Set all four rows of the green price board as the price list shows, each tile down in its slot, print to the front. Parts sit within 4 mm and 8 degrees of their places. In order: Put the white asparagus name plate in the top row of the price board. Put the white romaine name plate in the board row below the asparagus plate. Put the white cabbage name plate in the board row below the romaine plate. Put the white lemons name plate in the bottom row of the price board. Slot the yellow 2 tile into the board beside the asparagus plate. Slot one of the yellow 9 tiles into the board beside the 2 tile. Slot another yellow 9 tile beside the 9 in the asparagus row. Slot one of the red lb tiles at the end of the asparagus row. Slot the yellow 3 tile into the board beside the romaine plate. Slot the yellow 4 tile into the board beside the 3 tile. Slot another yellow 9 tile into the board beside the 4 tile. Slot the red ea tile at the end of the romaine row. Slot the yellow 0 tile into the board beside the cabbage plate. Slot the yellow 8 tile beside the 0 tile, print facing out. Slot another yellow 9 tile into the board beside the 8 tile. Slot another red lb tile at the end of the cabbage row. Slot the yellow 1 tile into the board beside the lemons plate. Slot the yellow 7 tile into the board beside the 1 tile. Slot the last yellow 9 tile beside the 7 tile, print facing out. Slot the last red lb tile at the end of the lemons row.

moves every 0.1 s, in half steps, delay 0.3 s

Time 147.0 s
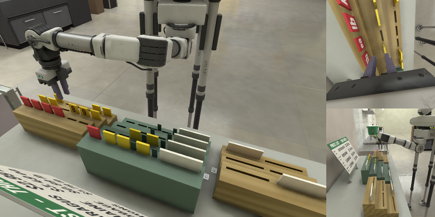C539 R400615405499600500536500593025e491559385

R449560528
R475562513
R492552503
R500534500
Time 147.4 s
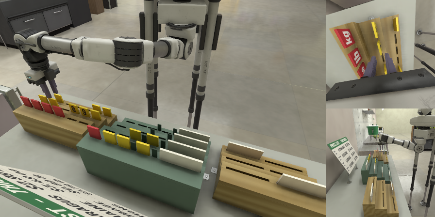C539 R383623415499600500536500593025e472563393

R500518500
hold
hold
hold
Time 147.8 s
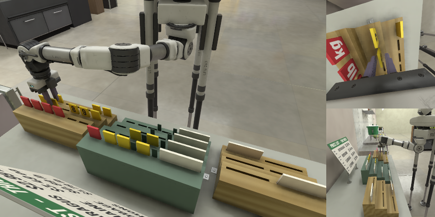C539 R381632417499600500536500593025e469568393

R500500500500500500475
hold
R500500500
hold
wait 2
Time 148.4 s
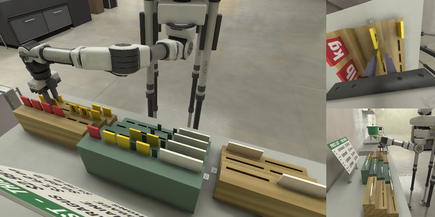C539 R381633417499600500536500593025e469569393

hold
hold
R500494500
R500484500
R500464500
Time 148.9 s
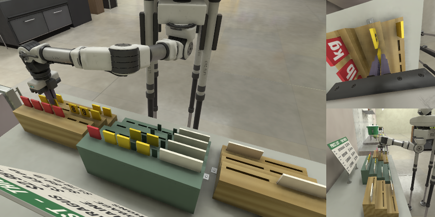C539 R381633417499600500536500593005e469569393

R502444501
R508426497
R520420489
R542426474
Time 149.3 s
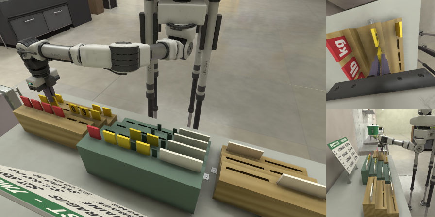C539 R381628416499600500536500593005e469567393

R568438458
R587452446
R595468441
R598480440
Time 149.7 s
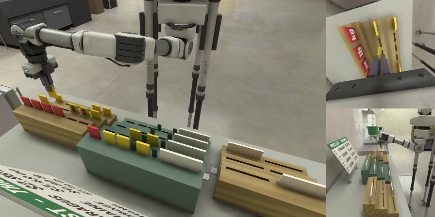C539 R387613413498600500536501593005e474560393

R599486438
R600486439
R600488439e603504479
R600488439
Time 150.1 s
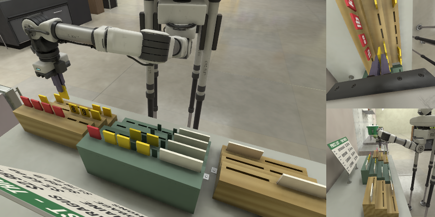C539 R406607401498600500536501593005e493555385

R600488439
R600488439
R600488439
R600490439
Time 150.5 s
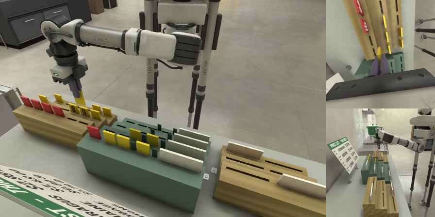C539 R427604389498600500536501593005e515555381

R600494439
R597502442
R592514444
R574532456
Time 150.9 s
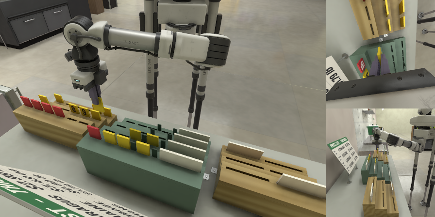C539 R447602376498600500536500593005e535556382

R548550470
R524558484
R508556492
R501544498
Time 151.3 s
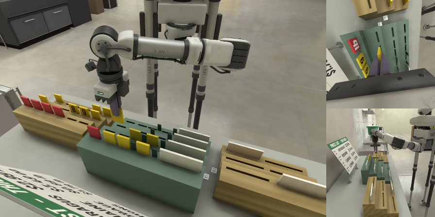C539 R464606366498600500536500593005e551560385

R500526500
R500510500
hold
hold
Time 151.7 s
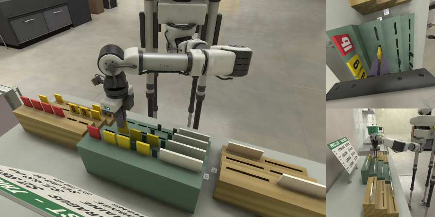C539 R466616365499600500536500593005e554566385

R500506500
R500514500
R500520500
R500522500
R499522502
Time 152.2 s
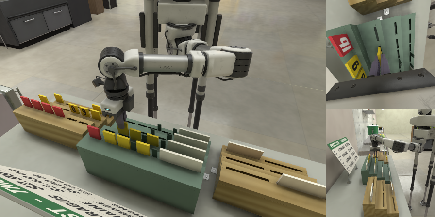C539 R466617365498600500536500593005e555567385

R500520500
R500514500
hold
hold
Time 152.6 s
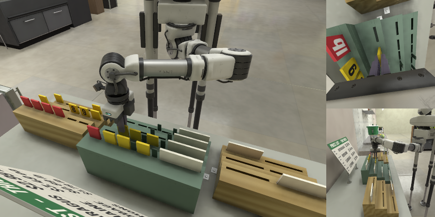C539 R466621365499600500536500593005e555568385

R500502500500500500520
hold
hold
hold
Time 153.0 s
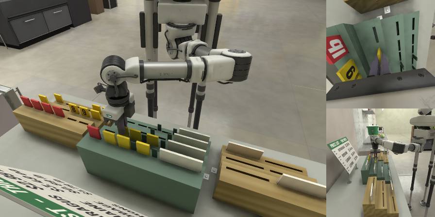C539 R466623365498600500536501593005e555569385

hold
hold
R500498500
R500490500
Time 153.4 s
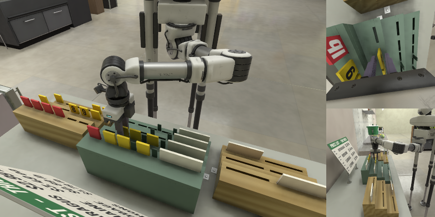C539 R466623365498600500536501593025e555569385

R498478499
R493458501
R483442508
R457440519
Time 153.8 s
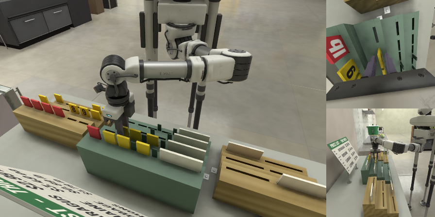C539 R466622365498600500536501593025e555569385

R432448527
R409464535
R398476539
R393488541
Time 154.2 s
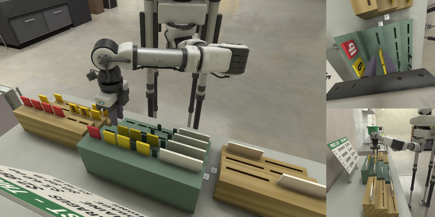C539 R460611367498600500536501593025e551564384

R393496541
R393500541
R393500541
R392500543
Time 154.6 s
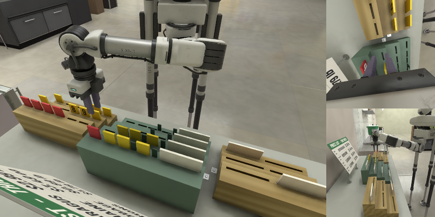C539 R440607375499600500536500593025e533559381

R392500543
R395502542
R395508542
R397518541
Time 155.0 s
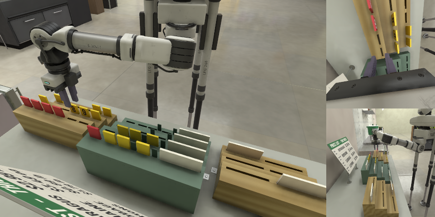C539 R418607383499600500536500593025e511558381

R404528537
R425544528
R448554519
R477558508
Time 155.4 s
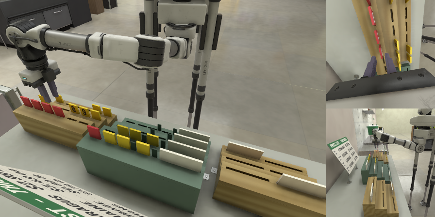C539 R396609392499600500536500593025e489559385

R493550501
R500534500
R500516500
hold
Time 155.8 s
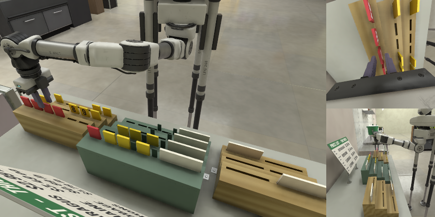C539 R387621395499600500536501593025e478565388

hold
hold
R500500500501500498475
hold
hold
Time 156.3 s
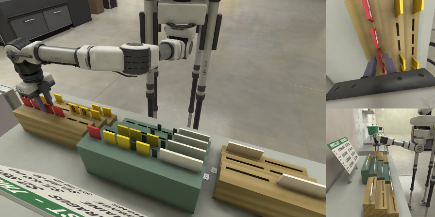C539 R387623395498600500536501593025e478566388

hold
hold
hold
R500496500
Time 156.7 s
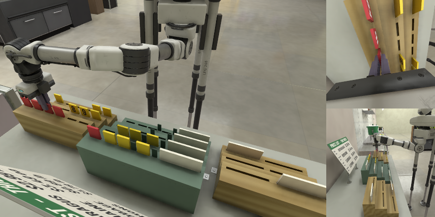C539 R387623395499600500536500593005e478566388

R500486500
R500468500
R500448500
R505432498
R515424496
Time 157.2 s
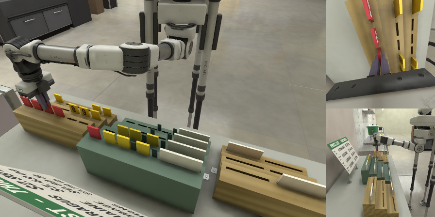C539 R387621395499600500536500593005e478566388

R539430486
R563442475
R587460466502500501500
R597474461
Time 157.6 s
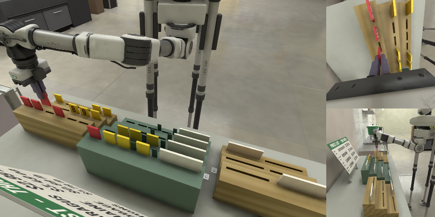C539 R391606394499600500536500593005e481558389

R604486460
R604494460e602504476
R605500458
R605502458
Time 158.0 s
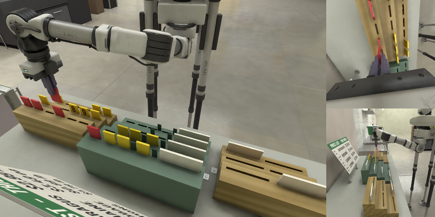C539 R410600387498600501536500593005e500554384

R605502458
R604506460498500499500
R599516462
R594528464
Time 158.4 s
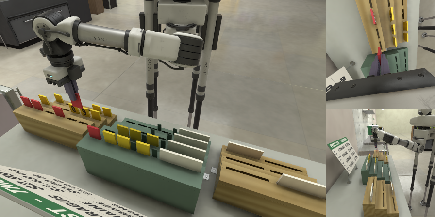C539 R428600379498600501536500593005e516556381

R574542471
R545554480
R521558492
R508554497
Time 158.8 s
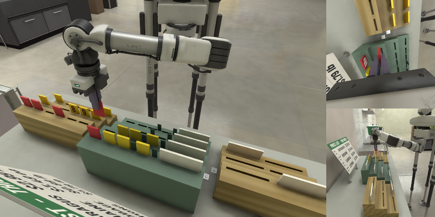C539 R448604372498600500536501593005e536558382

R503540499
R498524499
R498510499
hold
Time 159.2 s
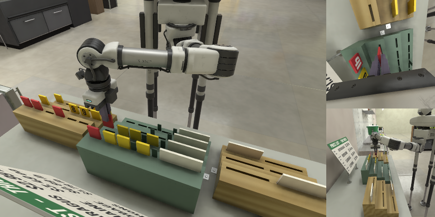C539 R453615370499600500536501593005e543564382

hold
hold
R500506500
R499514502
R499520502
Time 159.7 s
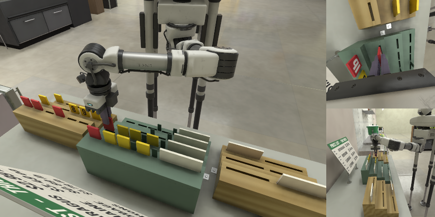C539 R453617370498600500536501593005e543565381

R500522500
R500522500
R500520500
R500514500
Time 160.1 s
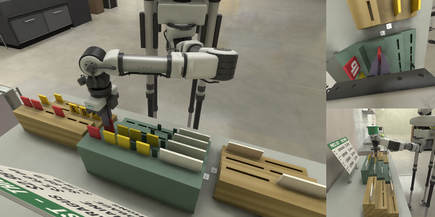C539 R453620370498600500536501593005e543567381

hold
hold
R500502500500500500520
hold
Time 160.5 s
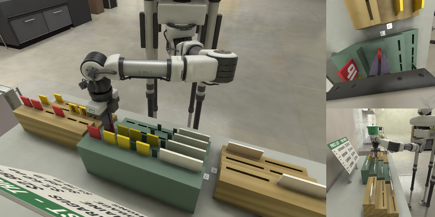C539 R453623370498600500536501593005e543568381

hold
hold
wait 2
R500494500
R500484500
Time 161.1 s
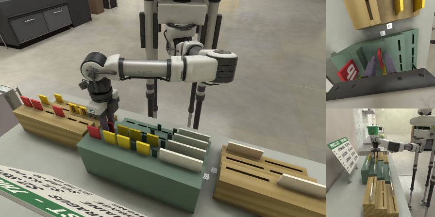C539 R453623370499600500536501593025e543568381

R498468504
R496452509
R491452526
R485466550
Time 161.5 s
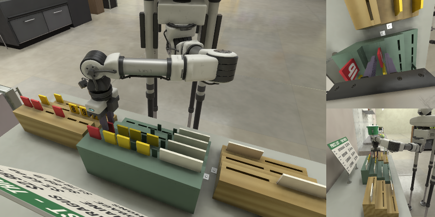C539 R453621370498600500536501593025e543568381

R477490573
R469514591
R467532601
R467544601
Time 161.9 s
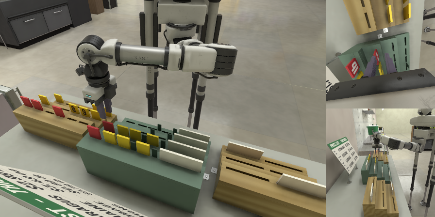C539 R450613377498600500536501593025e541563382

R469554598
R468562593
R472572579e445530487
R481578559
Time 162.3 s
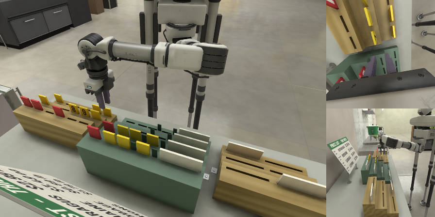C539 R444620398499600500536501593025e534562380

R489576536
R495564515
R498546504
R501526498
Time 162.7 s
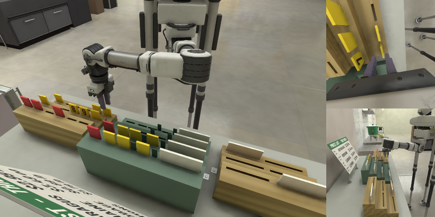C539 R439635412499600500536500593025e524567378

R500510500
R500502500
hold
hold
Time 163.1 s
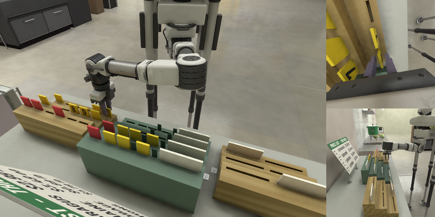C539 R439643413499600501536500593025e521572377

R498500499500500500475
hold
R500500500
hold
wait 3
